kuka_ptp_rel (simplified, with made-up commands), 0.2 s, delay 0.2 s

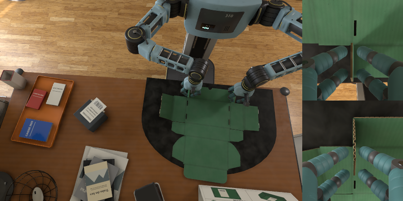R joints 93 35 -88 107 -88 92 162, 439 -90 80, 2 0 -100, 0 100 0, 13, tips 19 -13 130, 19 16 131, -19 16 131, -19 -12 131. L joints 112 43 -110 111 -78 79 -26, 440 143 78, 2 0 -100, -1 -100 0, 12, tips 19 13 131, 19 -15 131, -19 -14 131, -19 14 131. Torso joints 588. Base. Camera 835 -219 980, -34 -6 -94, -13 99 -2

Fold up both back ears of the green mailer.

R: PTP_REL {A1 -3.81, A2 3.49, A3 3.54, A4 -8.32, A5 1.67, A6 -7.81, A7 -6.70}
R: GRIP(29.5)
L: PTP_REL {A1 -4.91, A2 2.45, A3 3.08, A4 -10.68, A5 3.93, A6 -5.43, A7 -7.52}
L: GRIP(30.0)
L: SET_thumb({thumb_x 0.0, thumb_y -1.1, thumb_z 0.2})
